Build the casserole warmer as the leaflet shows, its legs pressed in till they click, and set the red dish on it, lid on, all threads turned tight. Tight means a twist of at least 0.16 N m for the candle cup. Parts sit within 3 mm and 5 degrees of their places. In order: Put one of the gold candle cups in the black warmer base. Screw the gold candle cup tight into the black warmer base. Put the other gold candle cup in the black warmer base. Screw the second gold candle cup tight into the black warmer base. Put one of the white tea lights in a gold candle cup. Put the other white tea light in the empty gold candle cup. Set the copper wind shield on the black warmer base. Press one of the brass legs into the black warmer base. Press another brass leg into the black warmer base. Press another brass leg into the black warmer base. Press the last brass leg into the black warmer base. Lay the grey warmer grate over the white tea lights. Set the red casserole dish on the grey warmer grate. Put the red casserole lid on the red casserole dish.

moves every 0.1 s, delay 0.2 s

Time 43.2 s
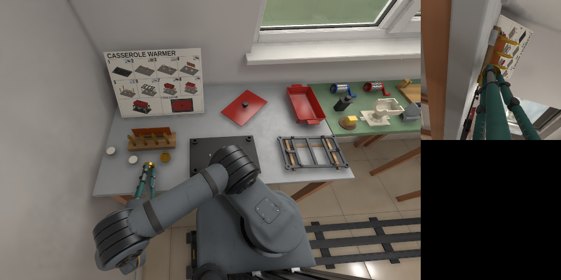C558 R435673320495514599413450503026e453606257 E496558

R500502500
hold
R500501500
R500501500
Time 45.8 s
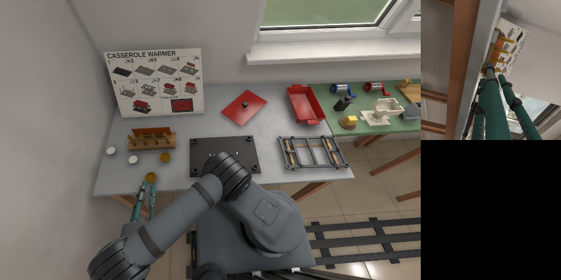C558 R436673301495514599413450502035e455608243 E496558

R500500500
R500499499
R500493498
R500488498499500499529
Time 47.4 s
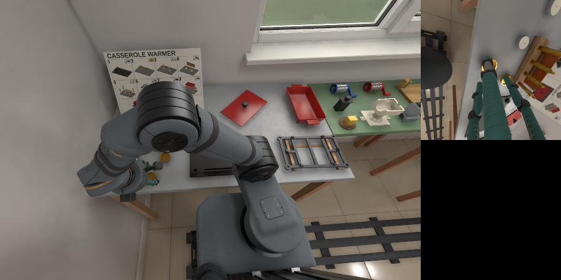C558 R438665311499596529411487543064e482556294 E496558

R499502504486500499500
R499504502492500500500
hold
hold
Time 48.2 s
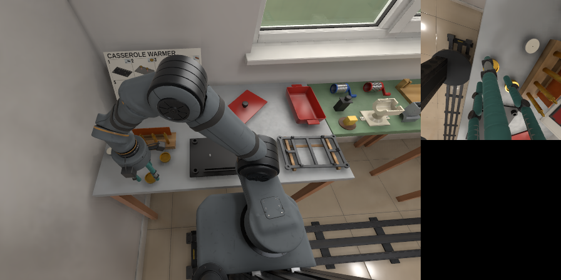C558 R438666314500600500411500545064e484556309 E496558

R498523500500501500500
R498519500e494514502
R499512500500500500474e497509501
R501506500
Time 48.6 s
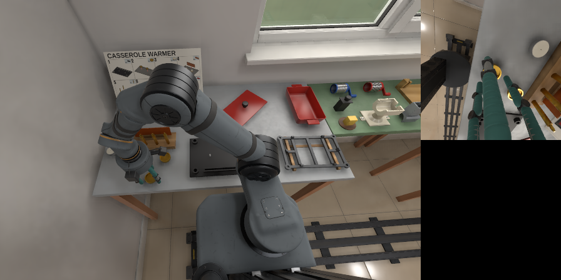C558 R438674314501600500411501546064e481559310 E496558

R499503500
hold
hold
hold
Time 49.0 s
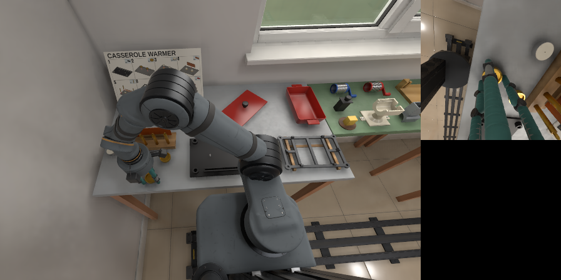C558 R437677314501600500411500546047e480562310 E496558

hold
hold
R501493500
R500485500
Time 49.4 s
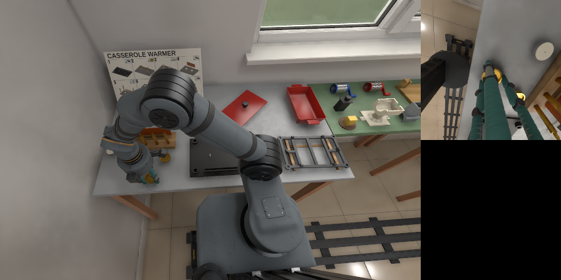C558 R437677314501600500411500546046e480562310 E496558

R500477500
R500472500
R500477500
R500485500
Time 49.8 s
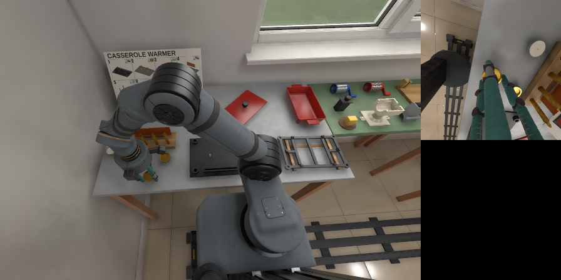C558 R437668314500600500411500546045e484557310 E496558

hold
R500498500
hold
hold
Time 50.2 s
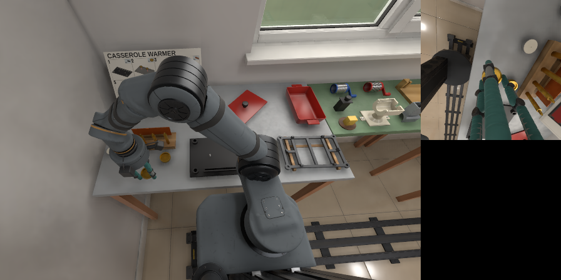C558 R437664314501600500411500546045e485556309 E496558

B500499500
B500493500
B500481500
B500468500
B500456501
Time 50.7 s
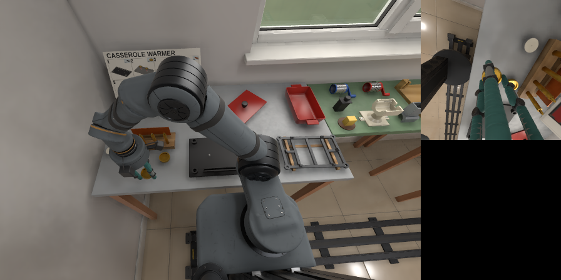C558 R438664314501600500411501546045e485555309 E496558

R502499500 B500447501
B500441501
B499439501
B499440500
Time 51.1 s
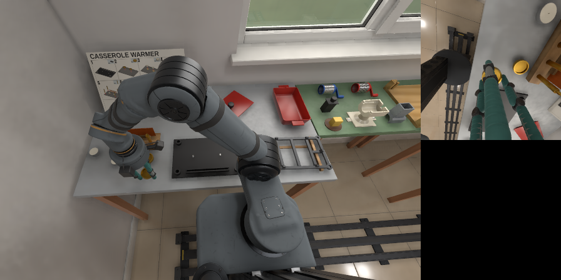C558 R438664314501600500411501546045e482556309 E496558

B500443500
B500449501
B500459501
B500470500
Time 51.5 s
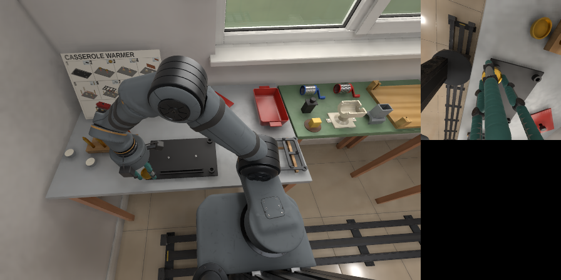C558 R437664314500600500411500546045e482556309 E496558

B500483500
hold
hold
R503501503500497500500 B500500500
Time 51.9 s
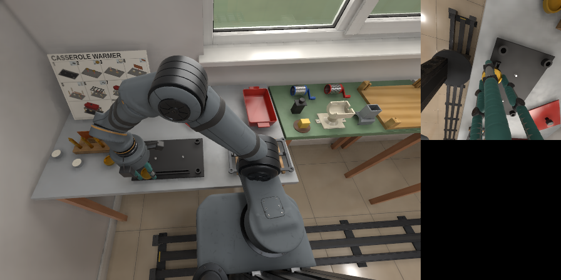C558 R437664314500600500411500546045e485556309 E496558

R510501508500492500500
R519501515500486500500
R525502521500479500500
R533503527500472500500
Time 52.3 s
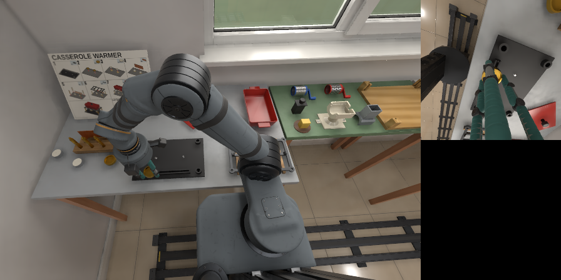C558 R440664317500600500407500538045e486555310 E496558

R539504531500468500500
R539504531500470500500
R534503527500473499500
R527503522500477499500
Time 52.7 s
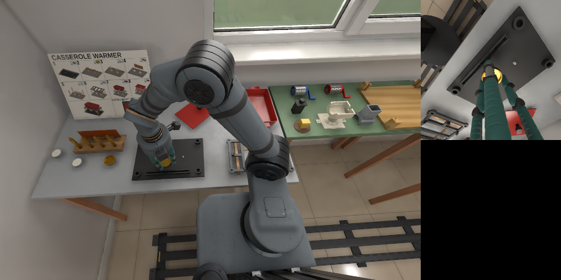C558 R457666330499600500400500491045e499552317 E496558

R521503517500482499500
R513504511500489500500
R507504506500494500500
R503504502
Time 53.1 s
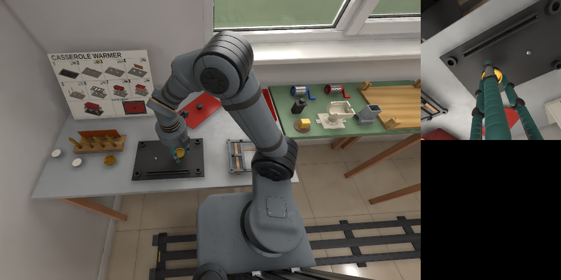C558 R466667338500600500406500465045e504552321 E496558

R501503500
R500501500501500500500
R500500500
hold
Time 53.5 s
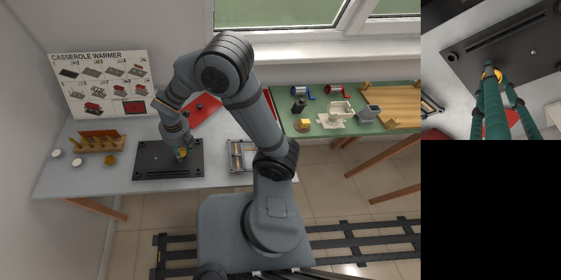C558 R468669339500600500408500461045e505552322 E496558

hold
R500500500
R501503500499500500500
R502506500
R501507500
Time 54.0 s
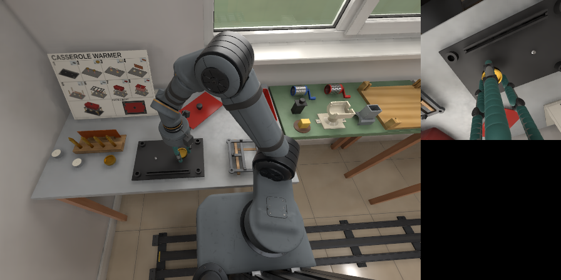C558 R468669339500600500408500461045e505553322 E496558

R501506500
R500504500500504500500
R500502500500511500500
R500502500500522500500
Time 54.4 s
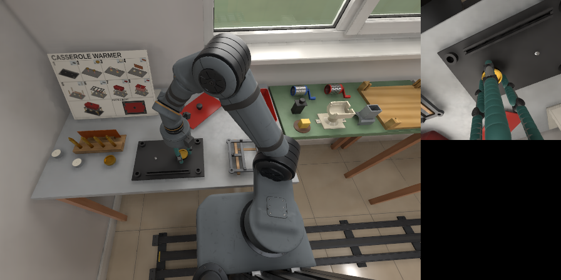C558 R468672339500600500407500462045e504554323 E496558

R500502500500532500500
R500502500500541500500
R500501500500546500500
R500502500500548500500
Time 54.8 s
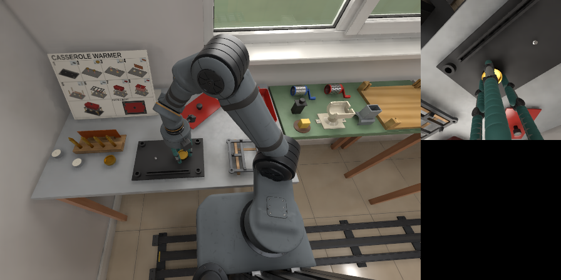C558 R468673339500600500400500492046e503554323 E496558

R500502500500549500500
R500502500500549500500
R500502500500549499500
R500502500500548499500
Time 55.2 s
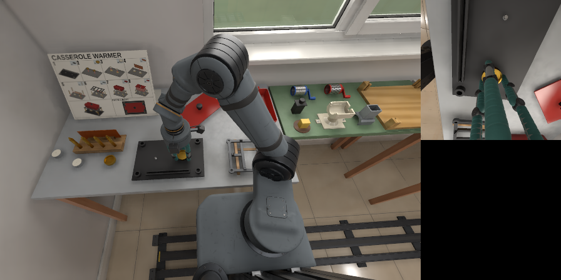C558 R468673339500600500427500568045e503554323 E496558

R500501500500549499500
R500501500500549499500
R500502500500549499500
R500502500500549499500
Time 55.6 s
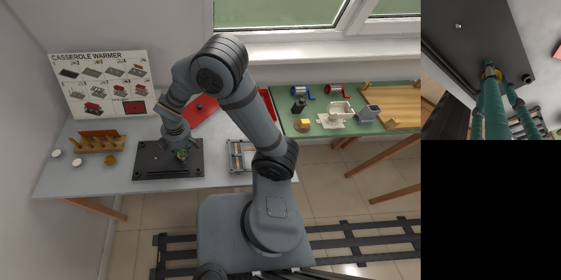C558 R468673339500600500492500600045e503554323 E496558

R500502500500549499500
R500501500499549499500
R500502500499549499500
R500502500499549499500
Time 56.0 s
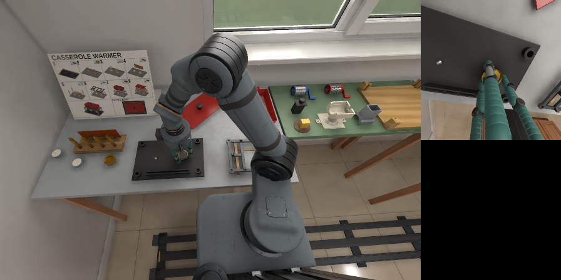C558 R468673339500600500563500578045e502554323 E496558

R500501500499549499500
R500501500499549499500
R500502500499549499500
R500502500499549499500
